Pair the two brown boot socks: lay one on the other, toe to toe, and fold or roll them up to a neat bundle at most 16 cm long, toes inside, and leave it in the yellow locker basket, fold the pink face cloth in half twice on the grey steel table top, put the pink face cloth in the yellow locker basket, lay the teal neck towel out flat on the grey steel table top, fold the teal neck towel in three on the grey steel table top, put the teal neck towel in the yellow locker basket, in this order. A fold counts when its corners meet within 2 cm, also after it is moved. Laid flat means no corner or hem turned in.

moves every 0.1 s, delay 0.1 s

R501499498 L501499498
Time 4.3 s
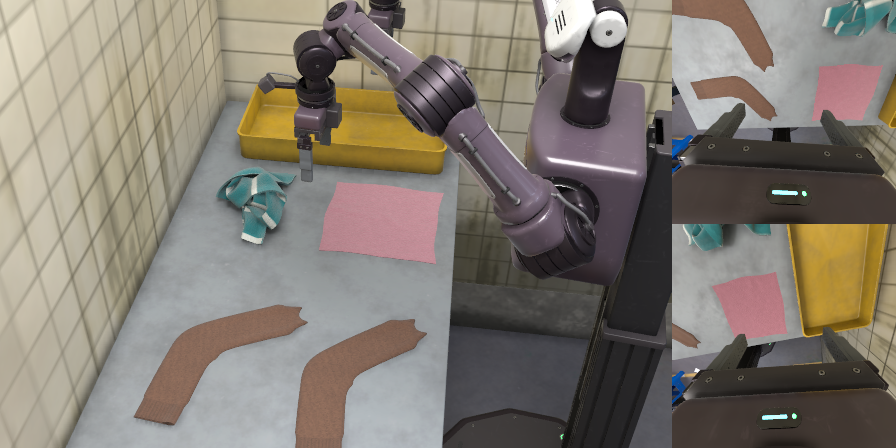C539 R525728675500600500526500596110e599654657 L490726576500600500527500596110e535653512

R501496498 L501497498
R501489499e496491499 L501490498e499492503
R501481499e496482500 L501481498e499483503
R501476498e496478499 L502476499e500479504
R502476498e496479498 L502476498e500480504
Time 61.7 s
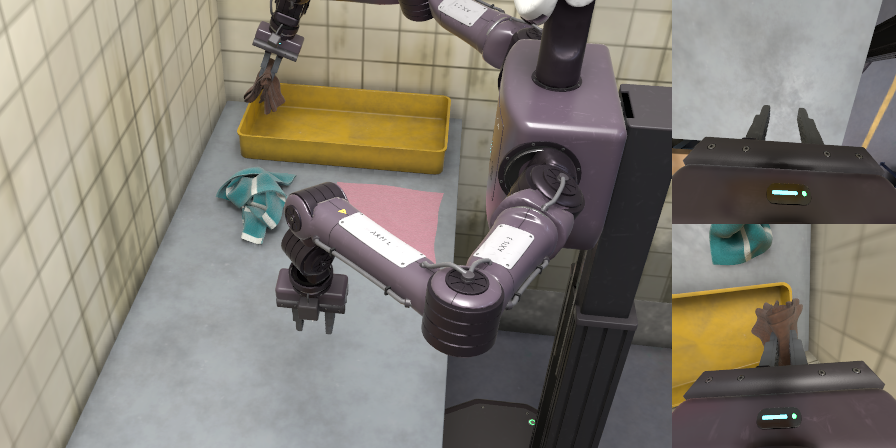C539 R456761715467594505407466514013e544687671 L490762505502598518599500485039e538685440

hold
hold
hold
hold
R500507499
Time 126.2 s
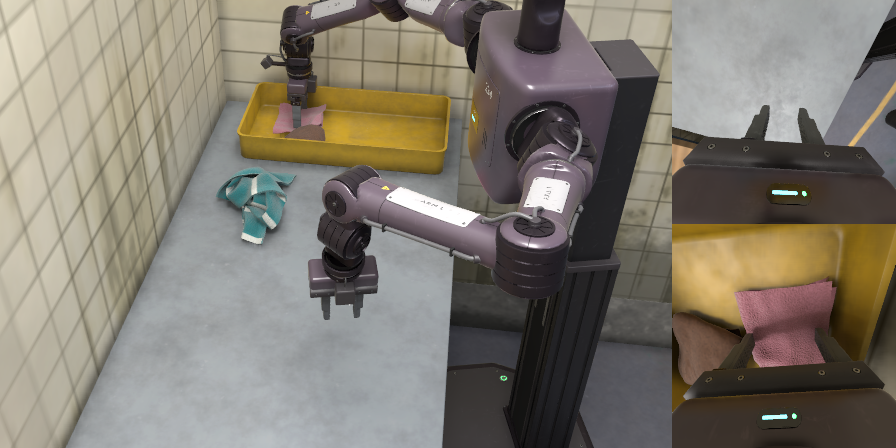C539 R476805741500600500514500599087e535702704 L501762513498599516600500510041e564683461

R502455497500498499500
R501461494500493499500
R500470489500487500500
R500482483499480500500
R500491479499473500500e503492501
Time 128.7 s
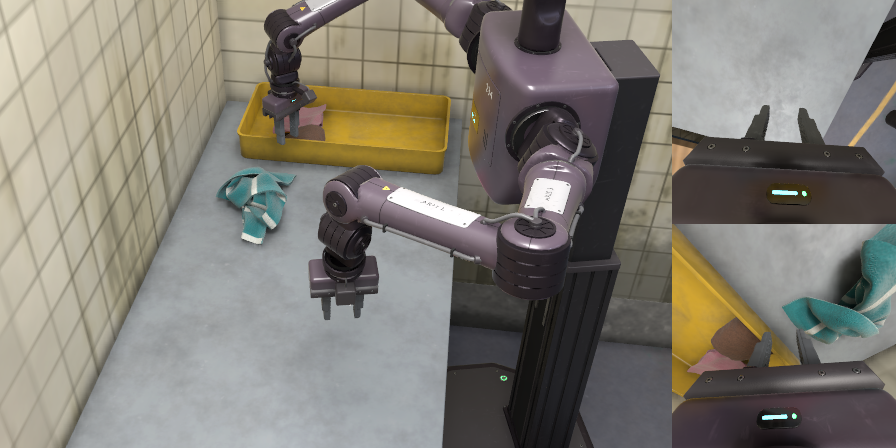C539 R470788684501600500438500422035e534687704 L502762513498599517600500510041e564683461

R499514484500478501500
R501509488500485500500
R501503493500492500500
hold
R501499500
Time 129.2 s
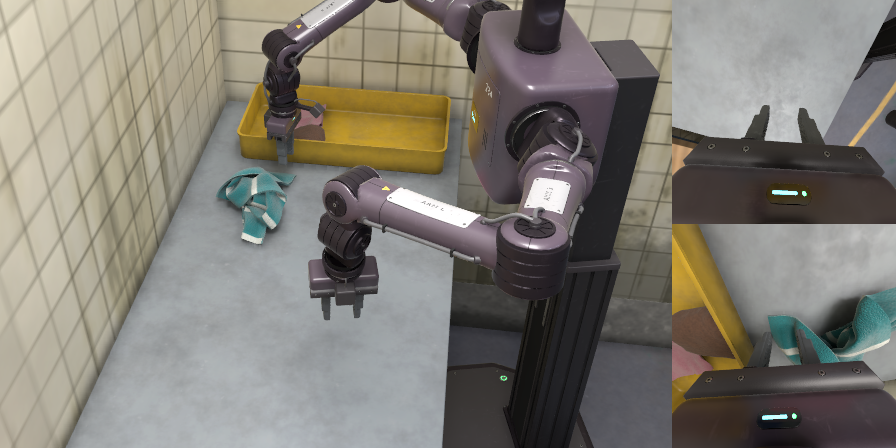C539 R470795676501600500470500405035e530690701 L501762513498599517600500510041e564683461

hold
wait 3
R501499501
hold
hold
hold
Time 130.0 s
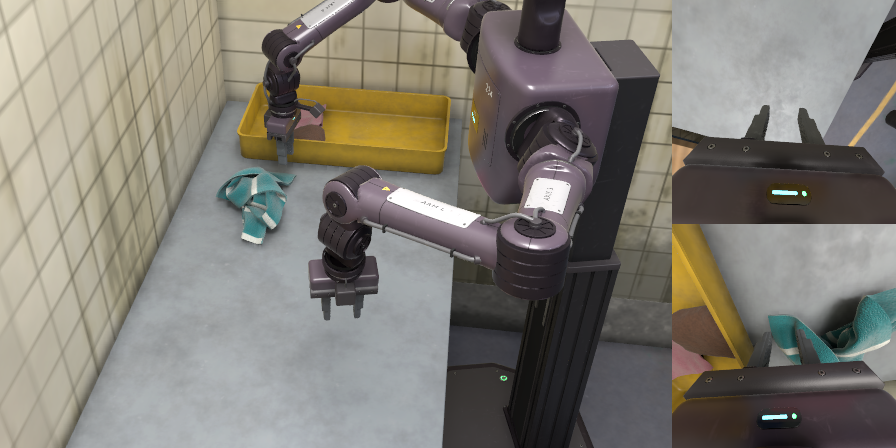C539 R470794676501600500470500405035e530690701 L502762513498599517600500510041e564683461

R501503500
R500508501
R500515502
R500521502
R500525502
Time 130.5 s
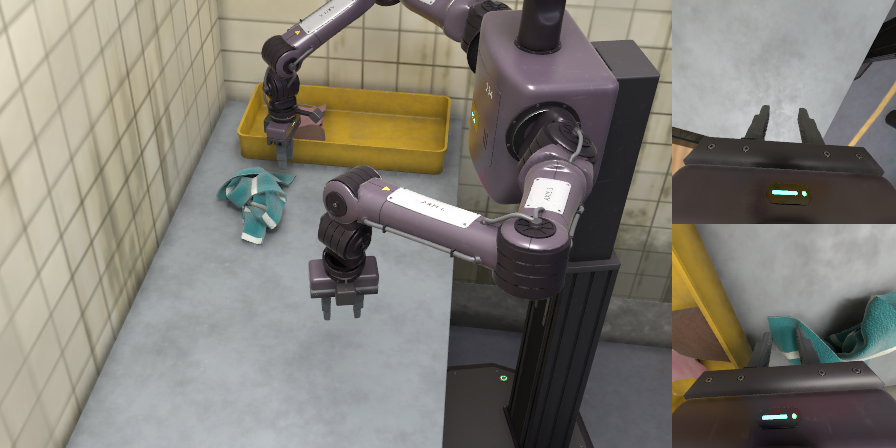C539 R469800677501600500470500405035e529691700 L502762513498599517600500510041e564683461

R500526502
R500522501e495516494
R500515501e497514496
R501507501e496506496
R501501500500500500497
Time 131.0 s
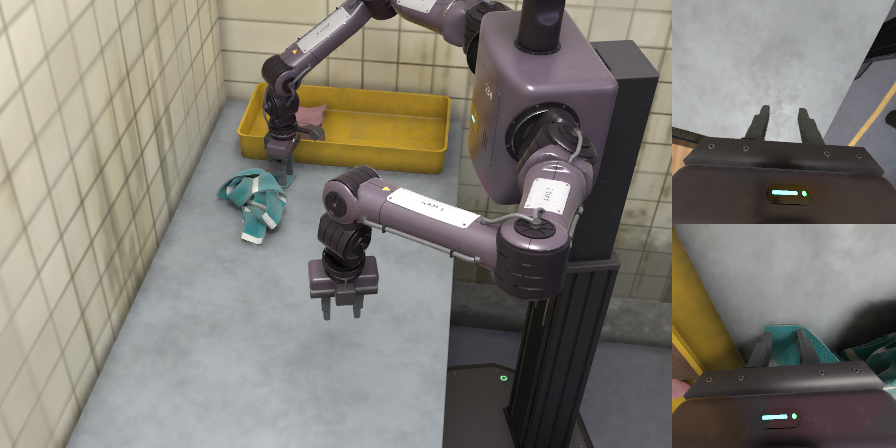C539 R469811677501600500470500405035e526698698 L501762513498599517600500510041e564683461

R502500500500500500496
R502501500500500500509
hold
hold
R502500501
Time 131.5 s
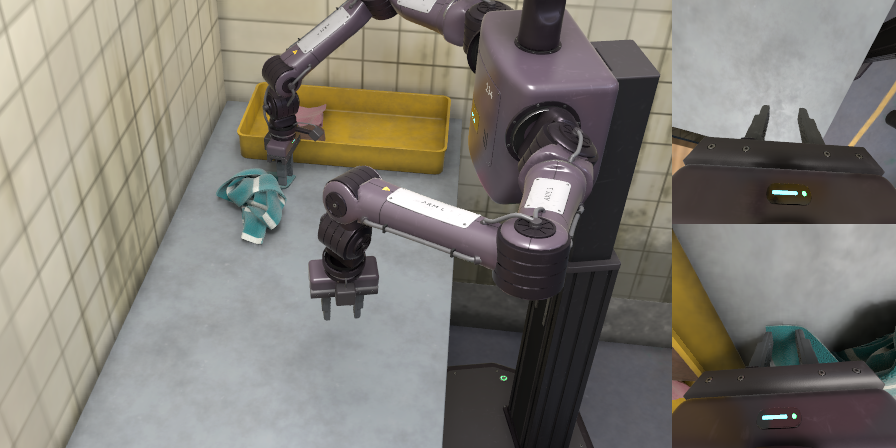C539 R469811677500600499470499405034e526698698 L502762513498599517600500510041e564683461

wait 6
R501501500
hold
R502501501500500500490
R502502501500500500490
R501502500500500500490
hold
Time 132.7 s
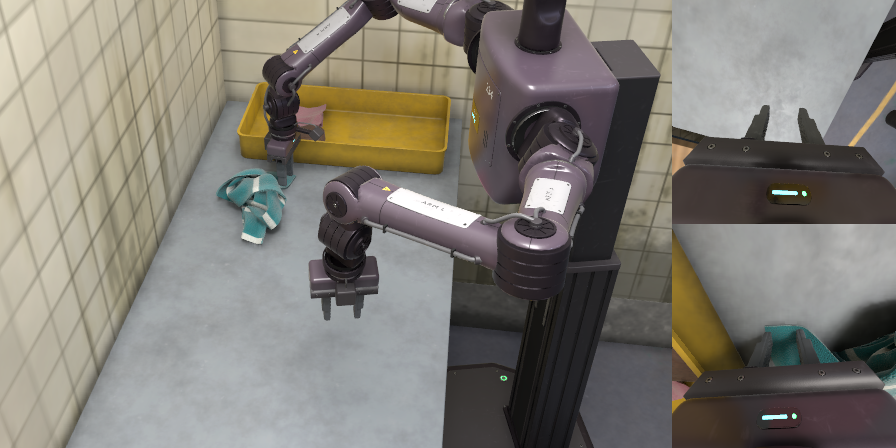C539 R469811677500600499470499405034e526699698 L502762513498599517600500510041e564683461

R502501501
R502501501501500500490
R502502501501500499490
R502501501500500499490
hold
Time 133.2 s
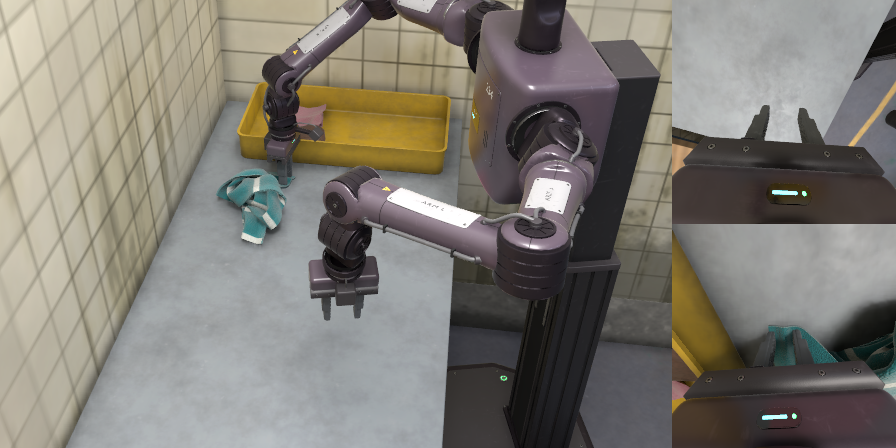C539 R468811677500600499470499405024e526699698 L502762513498599517600500510041e564683461

R502502501500500500490
R502501501501500500493
R502501501
hold
hold
hold
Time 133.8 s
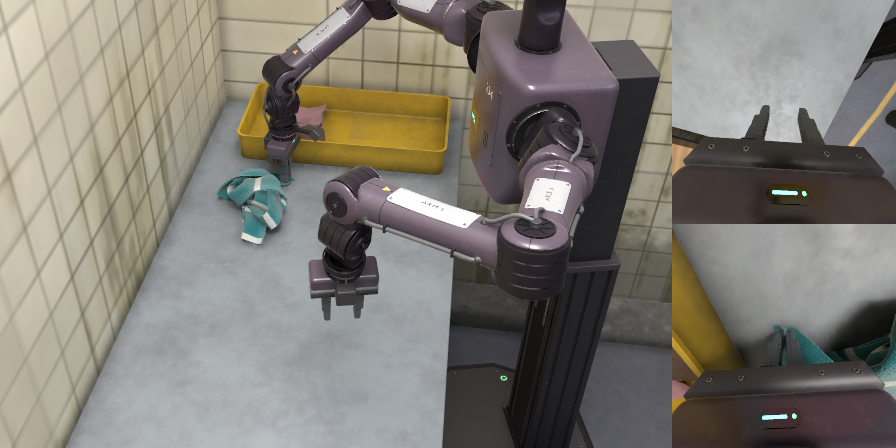C539 R469811677500600499470499405006e526699698 L502762513498599517600500510041e564683461

hold
hold
hold
R502502501
hold
hold
R502501501
hold
hold
hold
hold
hold
hold
hold
R502502501
hold
R502501501
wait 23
R502496501500501500500
R502490501500503500500
R501479500500506500500
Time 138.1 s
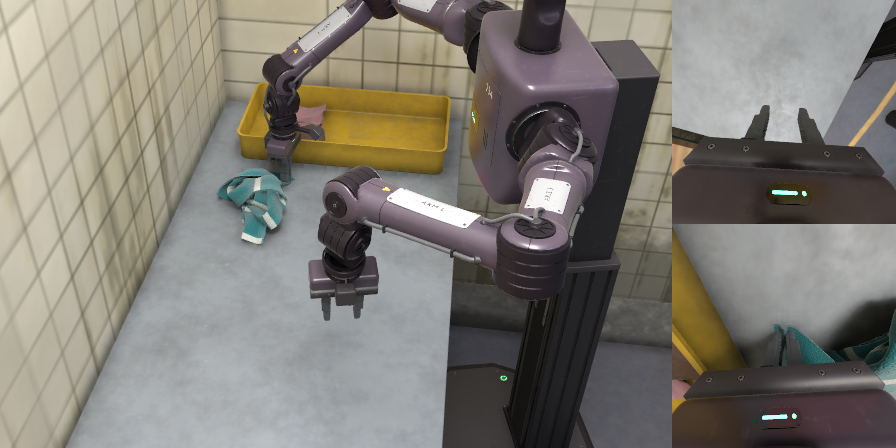C539 R469810677500600499469499405006e527698698 L501762513498599517600500510041e564683461

R501469500500509500500
R501460500501511500500
R501455499501513500500
R501453495500514500495
R501455491500515499500
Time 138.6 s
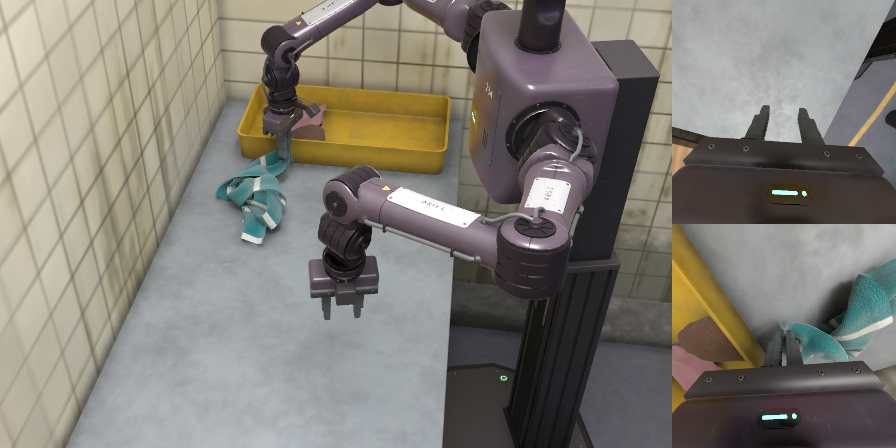C539 R469791677500600500450500413006e532692703 L502762513498599517600500510041e564683461

R500457482500517499500e495485495
R500459472500518500500e491477490
R500461463500518500500e487471484
R500463458500519499500e484470479
R499463455500520500500e483470475
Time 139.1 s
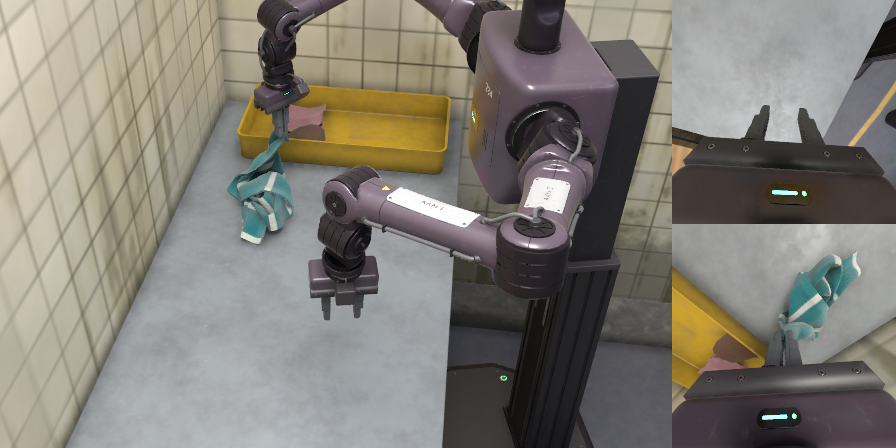C539 R468768663500600500425500434004e531682700 L502762513498599517600500510041e564683461

R500464455500521500500e484469472
R500464456500521500500e486469470 L501499501501499501500
R499463456500520501500e489470469 L499497503503499501500
R500463457498520502500e494471471 L497494507507497503500
R500462458497520504500e497476476 L494490512512494505504
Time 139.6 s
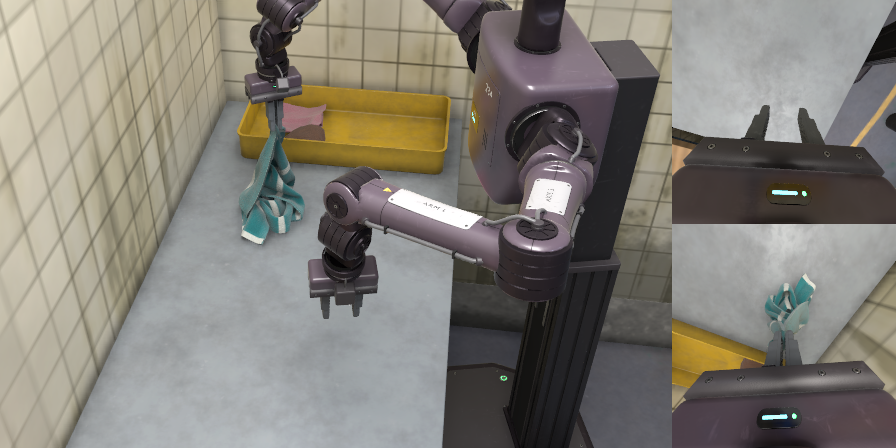C539 R467748638499600500406499467004e524664686 L501762514497598520599501511041e565683461

R500461459497519506500e500478479 L491486517518492507500
R500461460496518507500e502478479 L488483521523490508508
R500461460495518508500e503480480 L487482523525489509500
R499460461496518509500e505477477 L486481524526488510503
R499460461496518509500e506477474 L485481525527488510500
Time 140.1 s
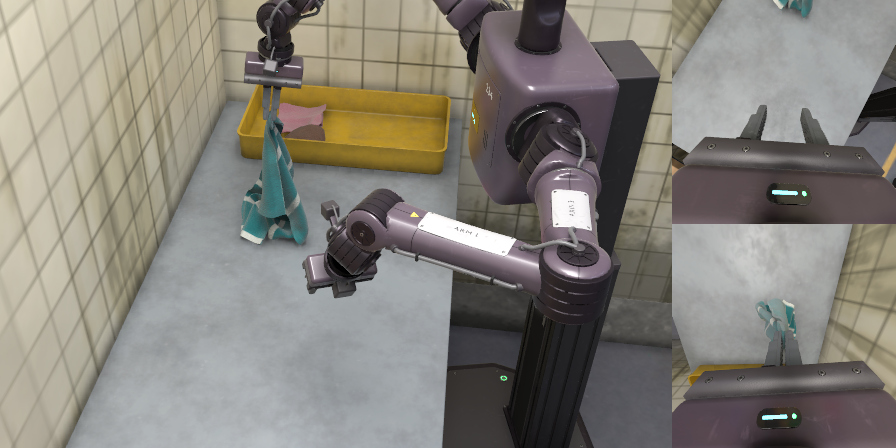C539 R466726615485599496401486502004e525651675 L494754524477582553595507531052e578689457

R499461461495518509500e508476471 L485481525526488510503
R499464464496517508500e508480470 L486482524525489509500
R500467469496515507500e505485471 L488483522523490508500
R500474476497512506500e506488476 L491487517518492507500
R499481483498509505500e508488480 L494490513513494505500
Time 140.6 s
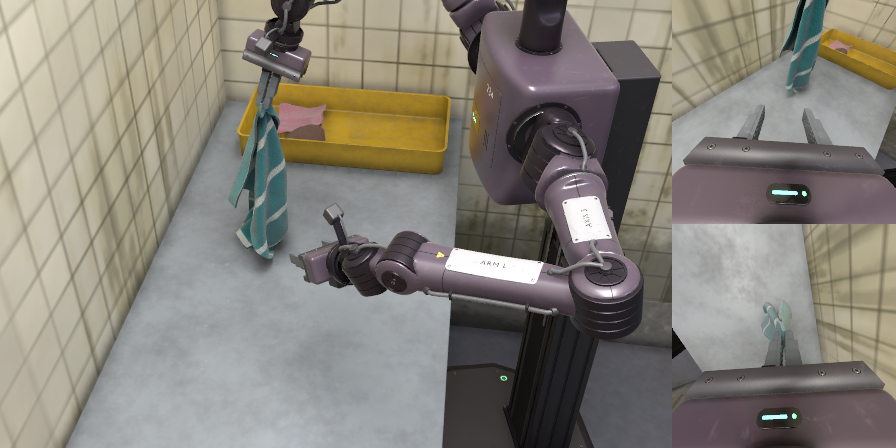C539 R465706595470595496410472532004e529639660 L487744536453546576586502552055e589695456

R500491492498505503500e505493488 L498495508507496502500
R501496499
hold
hold
hold
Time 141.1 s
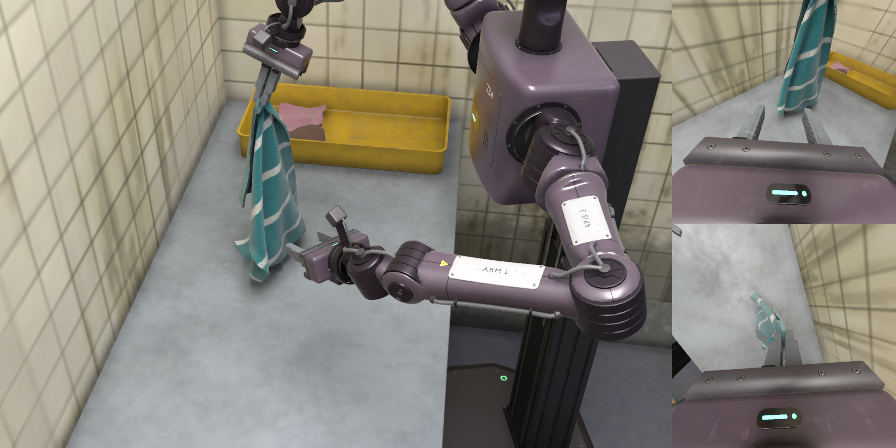C539 R465703591466594496413470538004e532636656 L485742538449537577583499556055e590695456

hold
hold
R502500502
hold
R501499502500501500500
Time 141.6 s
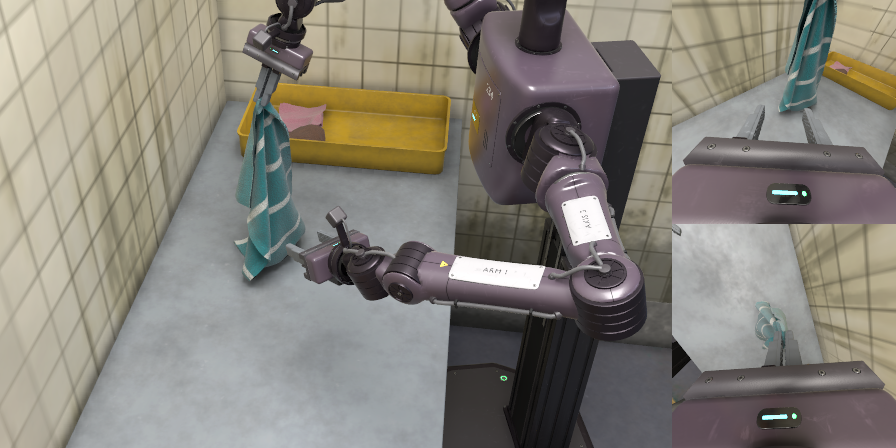C539 R465703591466594496413470538004e532636656 L485743538449537577583499556055e590695456

R501499502
hold
B499500499
L501499501 B493502489
B482504473
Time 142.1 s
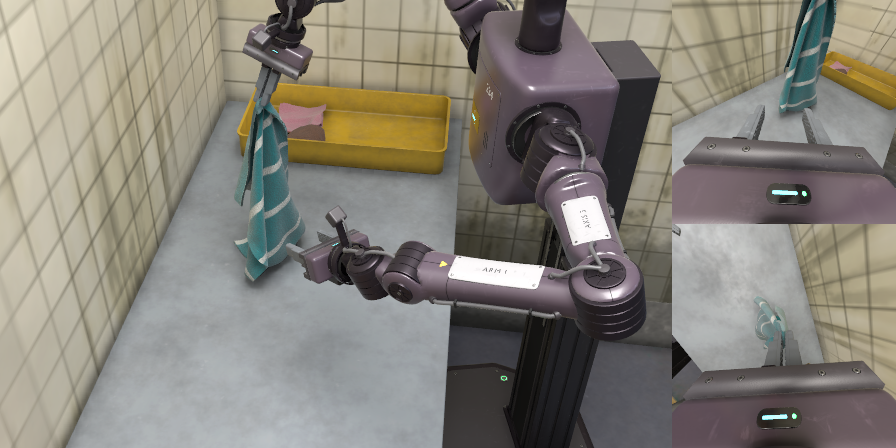C539 R465703592467594497413470539004e532636656 L485743539449537577583499555055e590695456

B471507456
B463510446
B461511443
B465509448
L498501499500500500500 B474506460
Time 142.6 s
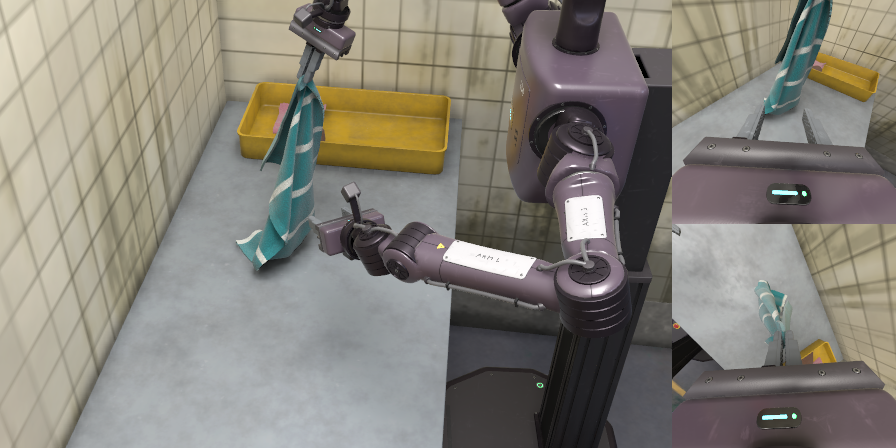C539 R487702613466594503422470554004e561635663 L497742557464537585592500539055e585695456

B486504478
hold
hold
hold
hold
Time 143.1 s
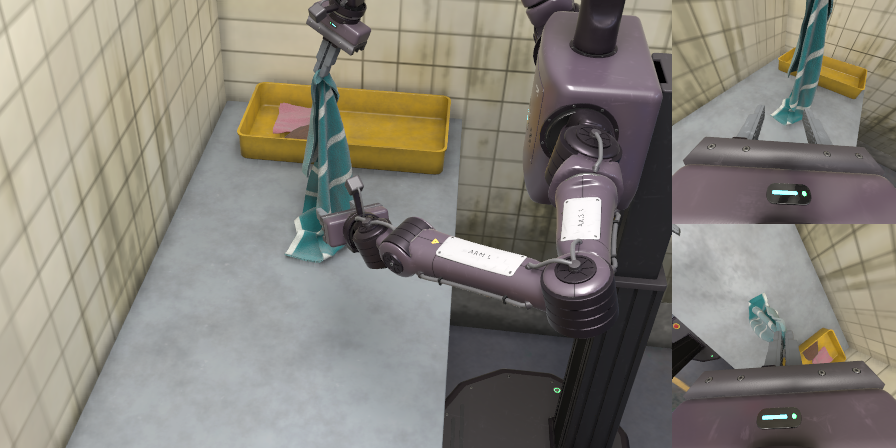C539 R491704618467594505424470559004e573636664 L499743562469538587594499534055e581695457

hold
hold
hold
hold
hold
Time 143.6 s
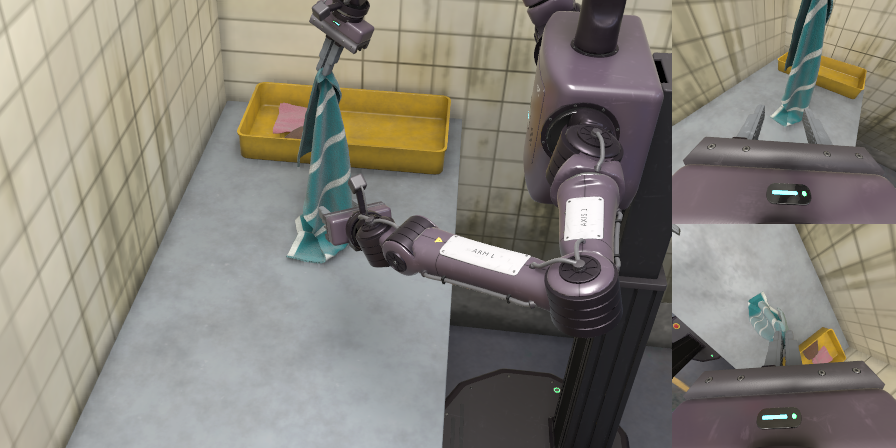C539 R493703618466594505425470559004e574636665 L500742562469537587594500534055e582695457

hold
hold
L503498503
L502499506
L501500511
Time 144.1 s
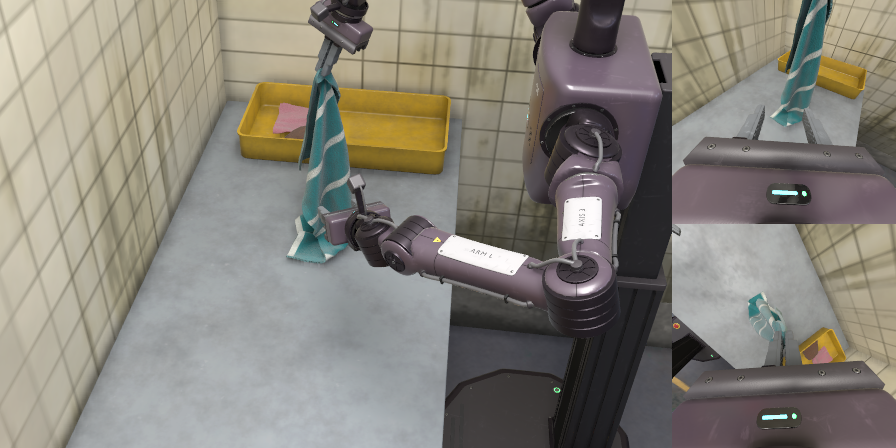C539 R493703618466594505425470559004e574636665 L500742563469537587594500534055e582695457

L501500515
L502499518
L502499521
L502499521
L503499518
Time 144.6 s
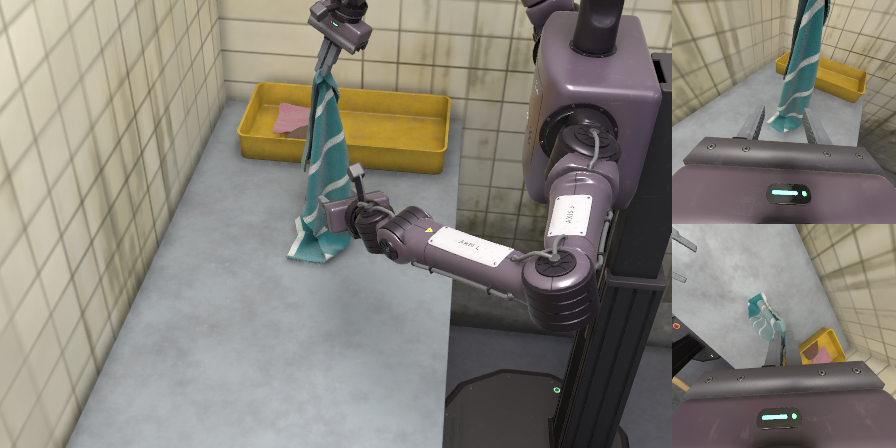C539 R492703618467594505425470559004e573636664 L500743572469537587594500534055e575695459

L502499514
L501499511
hold
L502500502
hold
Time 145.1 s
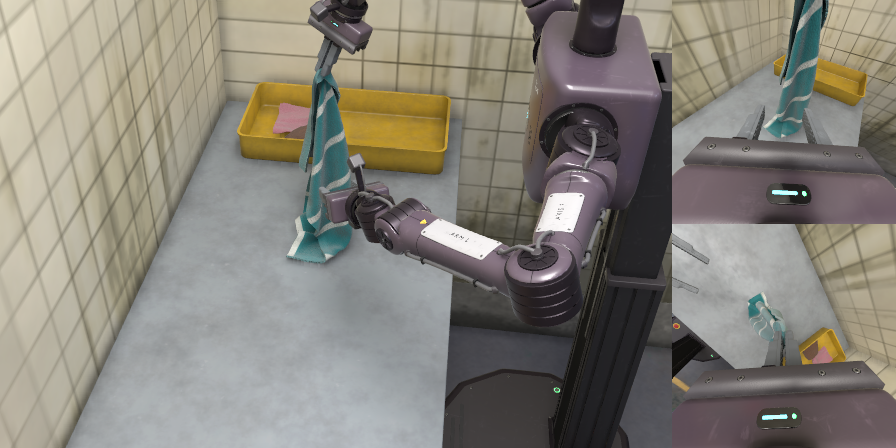C539 R492703619467594505425470559004e573636664 L500743577469537587594500534055e570694461

hold
hold
hold
hold
hold
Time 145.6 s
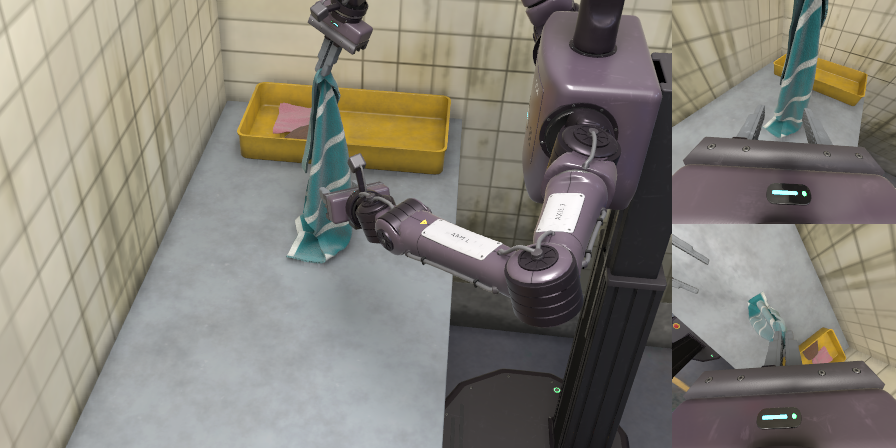C539 R493703618467594505425470559004e573636664 L500743577469537587594500534055e570694461

hold
hold
hold
hold
hold
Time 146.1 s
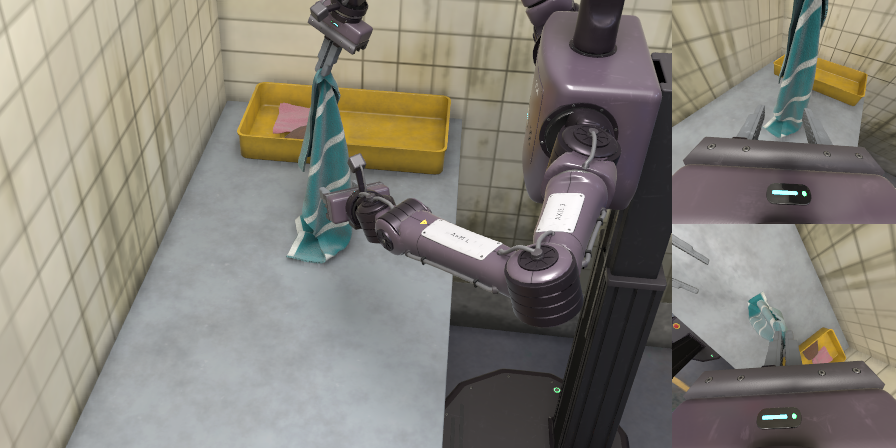C539 R493703618467594505425470559004e573636664 L500743577469537587594500534055e570694461

hold
hold
hold
hold
hold
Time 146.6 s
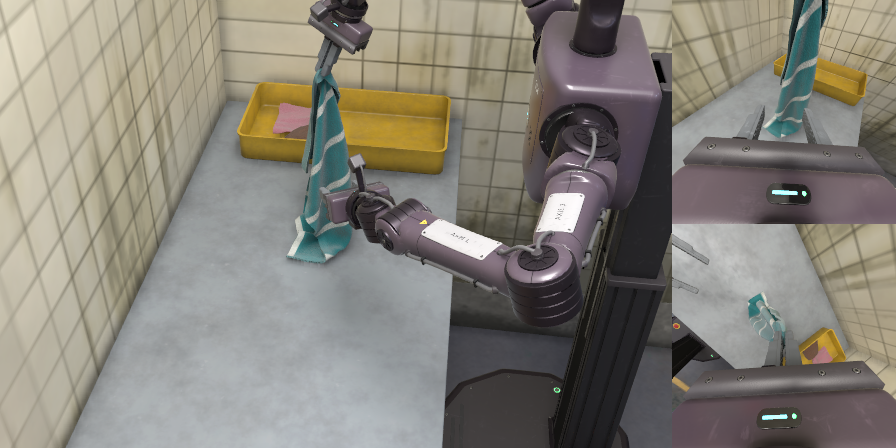C539 R493703618467594505425470559004e573636664 L500743577469537587594500534055e570694461

hold
hold
hold
hold
hold
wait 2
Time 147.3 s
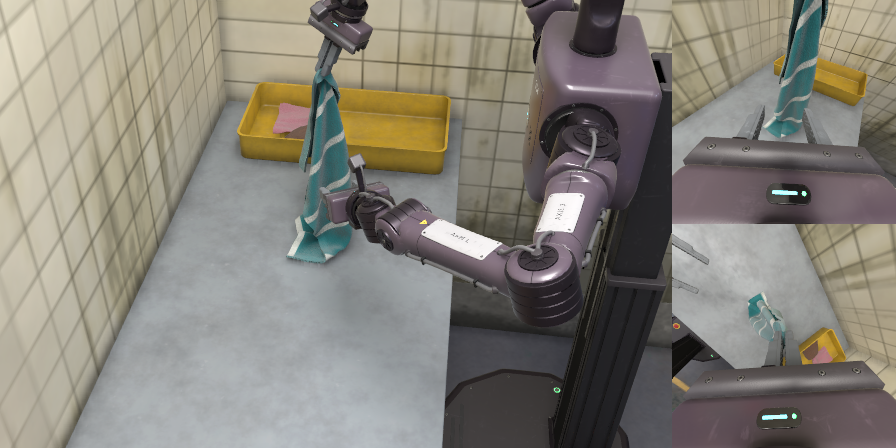C539 R493703618467594505425470559004e573636664 L500743577469537587594500534055e570694461

hold
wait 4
R496499498 L496499497
R488499493 L488499493
R476500486 L477500487
R466500481 L468501481
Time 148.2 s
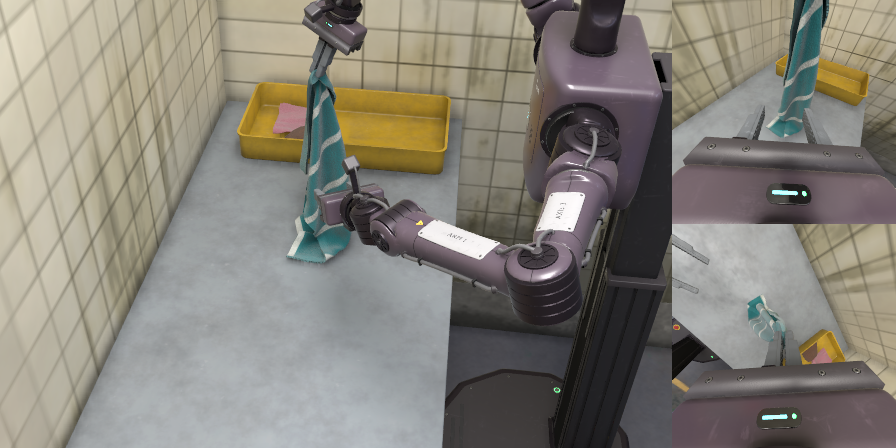C539 R489703616467594505425470559004e572636662 L497743575469537587594500534055e569694461

R460500477 L462500476
R459499477 L462499476
R467498482 L470499481
R477497488 L480499488e488495506
R490497495 L491498495
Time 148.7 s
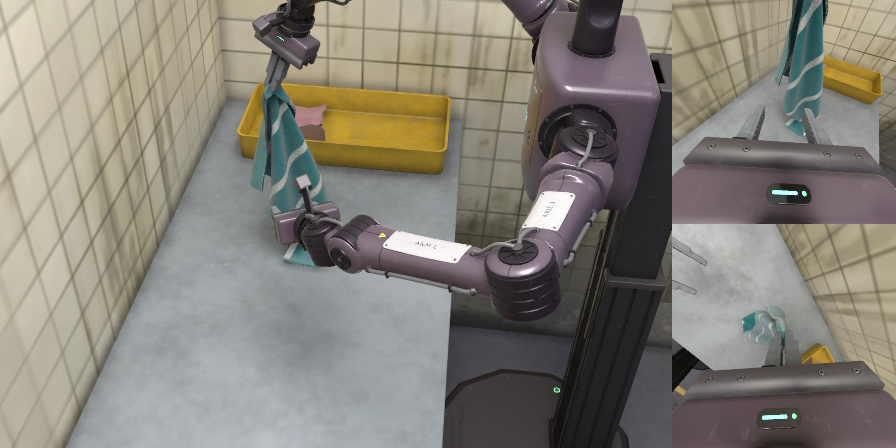C539 R466703604467594505424471558004e558644636 L476743562469537587594499533055e563693464

hold
hold
L501499501
hold
hold
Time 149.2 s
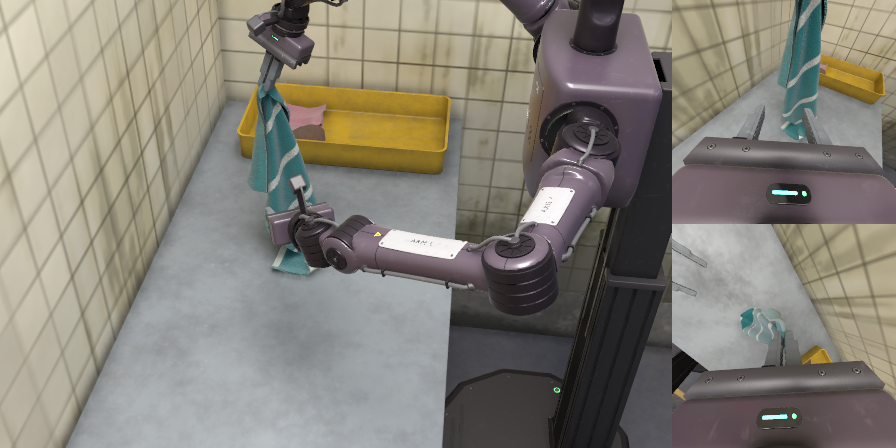C539 R466703604466594505425470559004e558644635 L476743563469537587594500534055e562693464

hold
hold
hold
hold
hold
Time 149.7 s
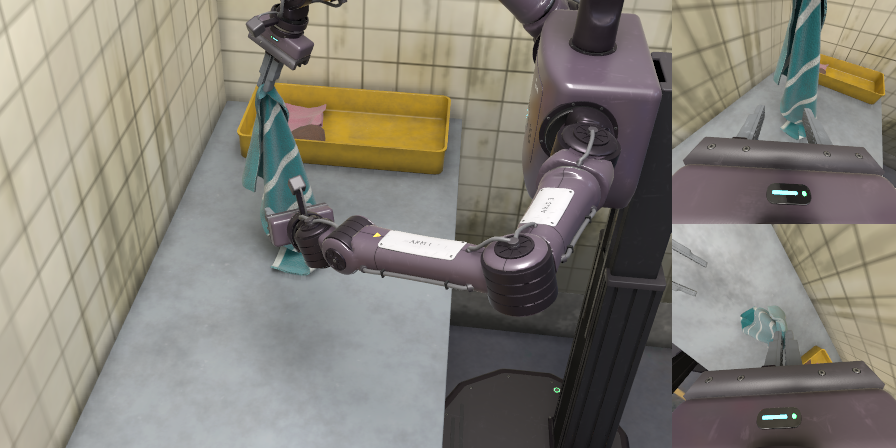C539 R466703604467594505425470559004e558644635 L475743562469537587594500534055e562693464

R502500502
R503500502
hold
hold
hold
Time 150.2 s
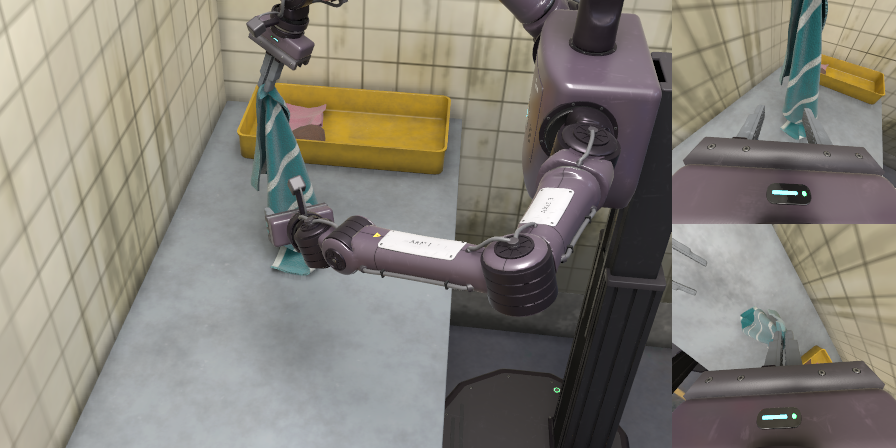C539 R466703604467594505425470559004e558644636 L475743562469537587594500534055e562693464

hold
hold
hold
hold
hold
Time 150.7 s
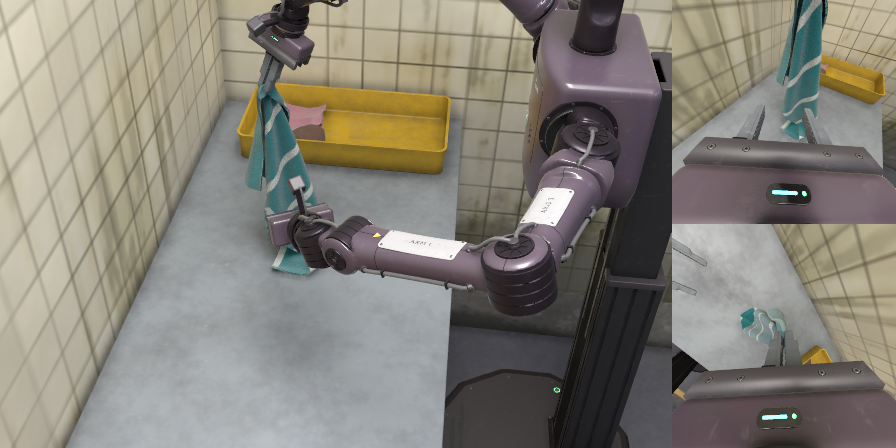C539 R466703604467594505425470559004e558644636 L475743562469537587594500534055e562693464

hold
hold
hold
hold
hold
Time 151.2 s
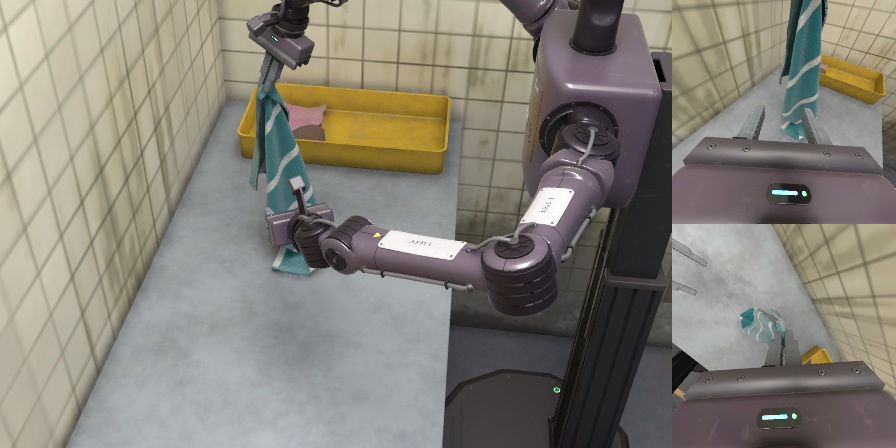C539 R466703604467594505425470559004e558644636 L475743562469537587594500534055e562693464

hold
hold
hold
hold
hold
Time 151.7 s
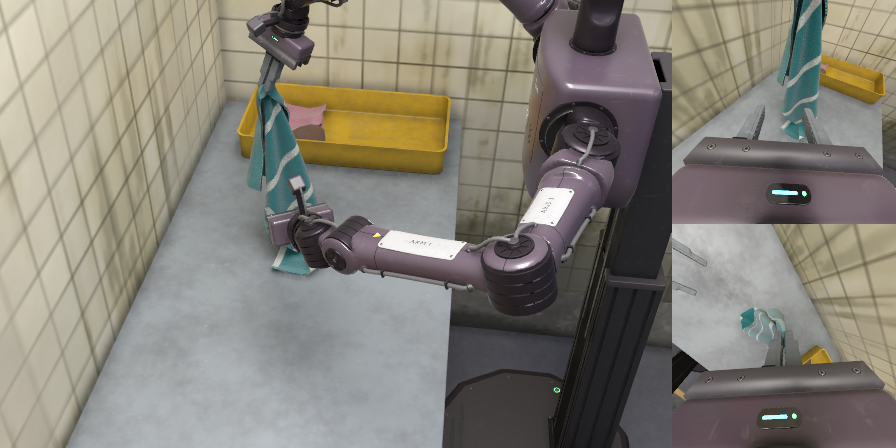C539 R466703604467594505425470559004e558644636 L475743562469537587594500534055e562693464

hold
hold
hold
hold
hold
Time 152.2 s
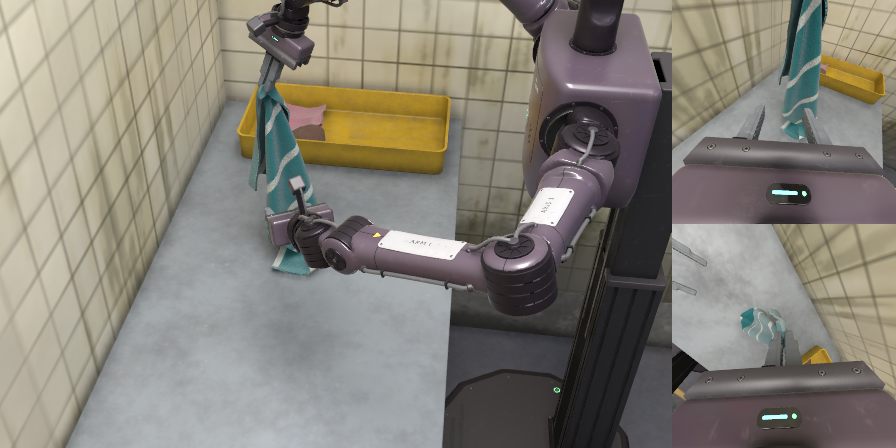C539 R466703604467594505425470559004e558644636 L475743562469537587594500534055e562693464

hold
hold
hold
hold
hold
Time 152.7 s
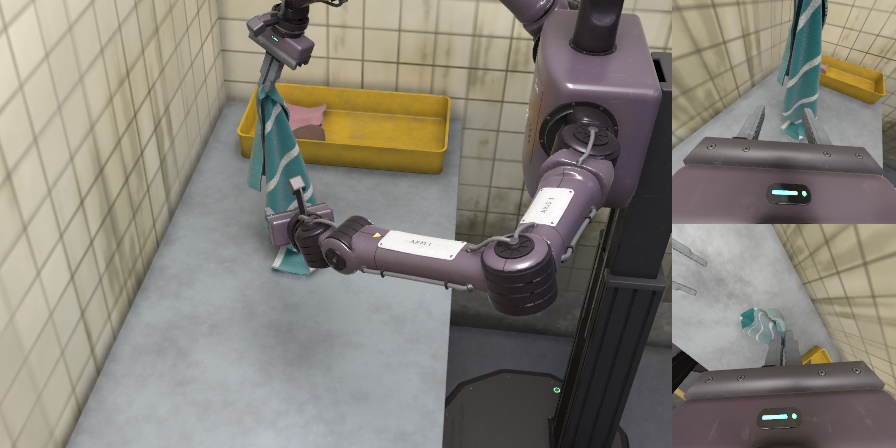C539 R466703604467594505425470559004e558644636 L475743562469537587594500534055e562693464

hold
hold
hold
hold
hold
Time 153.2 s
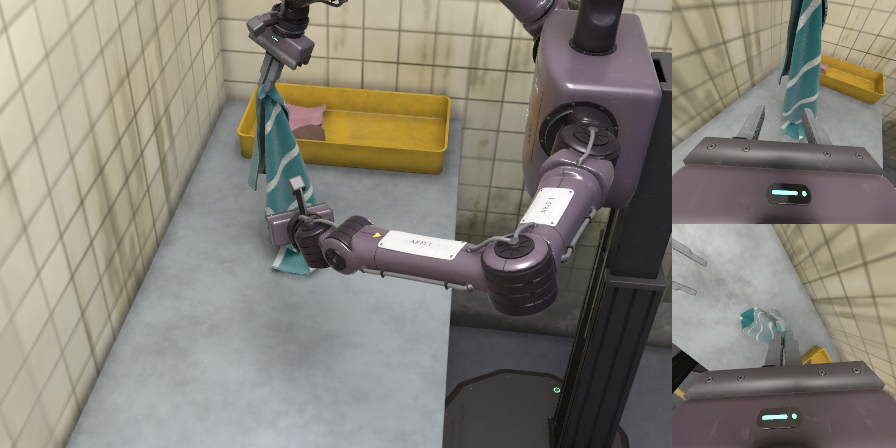C539 R466703604467594505425470559004e558644636 L475743562469537587594500534055e562693464

hold
hold
hold
hold
hold
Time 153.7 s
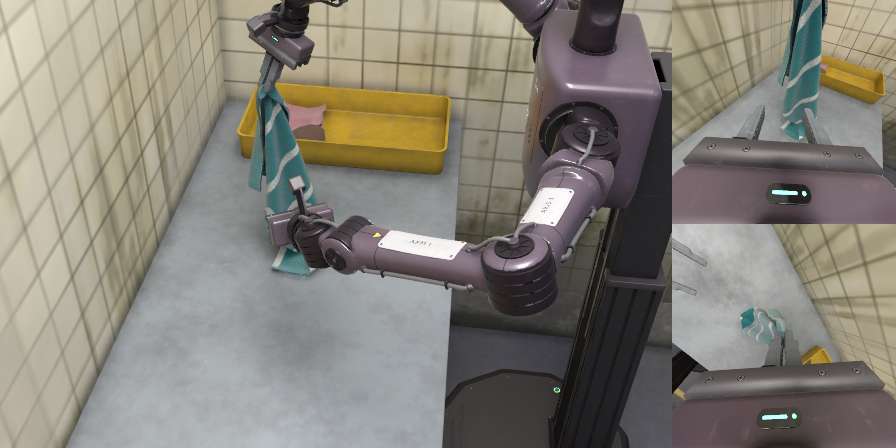C539 R466703604467594505425470559004e558644636 L475743562469537587594500534055e562693464

hold
hold
hold
hold
hold
hold
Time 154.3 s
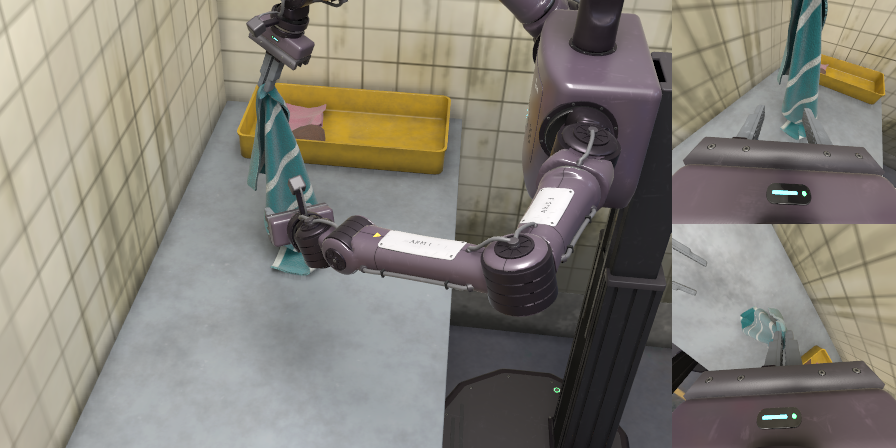C539 R466703604467594505425470559004e558644636 L475743562469537587594500534055e562693464

hold
hold
hold
hold
hold
hold
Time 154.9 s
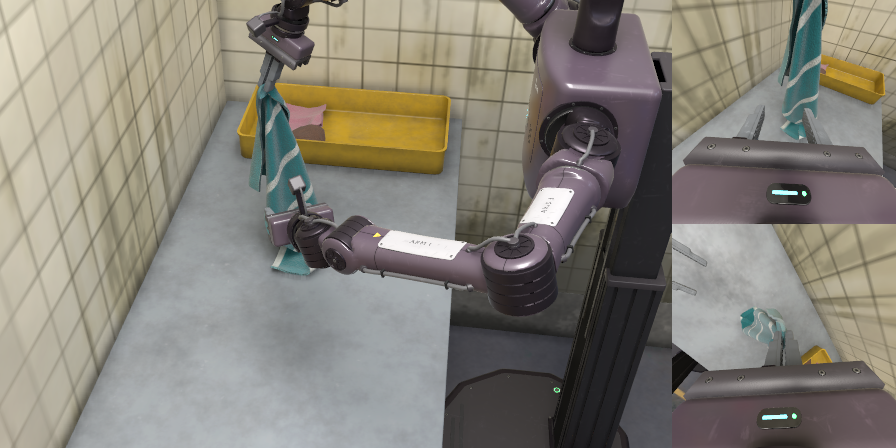C539 R466703604467594505425470559004e558644636 L475743562469537587594500534055e562693464

hold
hold
hold
hold
hold
hold
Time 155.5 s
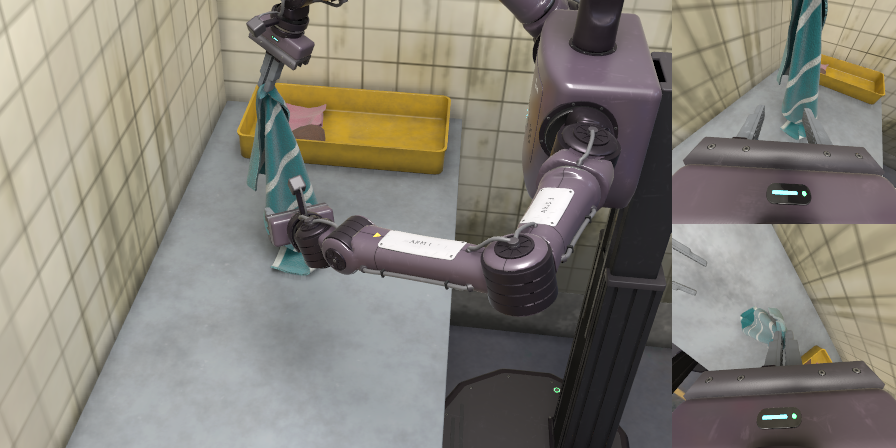C539 R466703604467594505425470559004e558644636 L475743562469537587594500534055e562693464

hold
hold
hold
L499501506
L496503512500500500496
